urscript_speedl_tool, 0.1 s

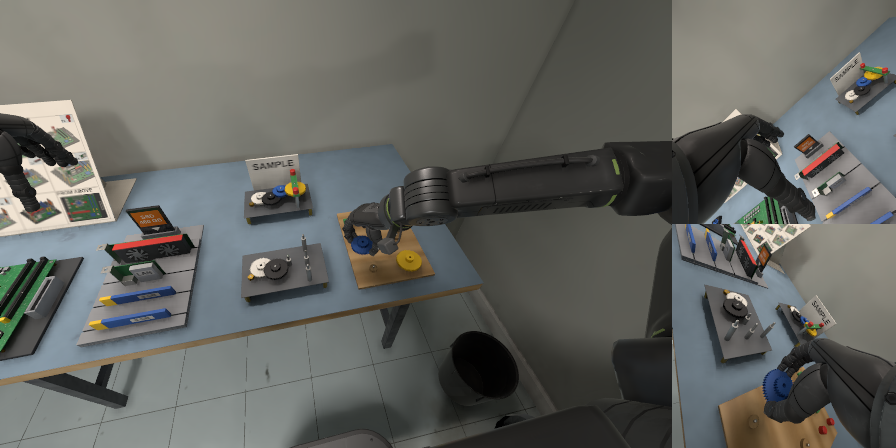R 53 427 341, 0 100 0, -72 0 70, 39, tips 12 13 104, 20 64 105, 5 65 105, -8 33 49, -18 34 44. L -391 228 294, 0 100 0, 21 0 -98, 81, tips 13 10 103, 18 -89 104, 3 -90 105, -11 -90 102, -24 -88 86. Base. Head -12 47. Camera 531, 0 73 68, 100 0 0

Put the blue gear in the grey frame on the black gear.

speedl(in_tool([0.166, 0.175, -0.017, 0.00, 0.00, 0.00]), a=5) # right
rq_move(179) # right
set_thumb([0.000, 0.000, 0.000]) # right
set_index([0.000, 0.000, 0.000]) # right
set_middle([0.000, 0.000, 0.000]) # right
set_ring([0.000, 0.000, 0.000]) # right
set_little([0.000, 0.000, 0.000]) # right
speedl(in_tool([-0.006, -0.004, 0.003, 0.00, 0.00, 0.00]), a=5) # left
rq_move(0) # left
set_thumb([0.000, 0.000, 0.000]) # left
set_index([0.000, 0.000, 0.000]) # left
set_middle([0.000, 0.000, 0.000]) # left
set_ring([0.000, 0.000, 0.000]) # left
set_little([0.000, 0.000, 0.000]) # left
set_base([0.000, 0.000, 0.00])
set_head([0.00, 0.00])
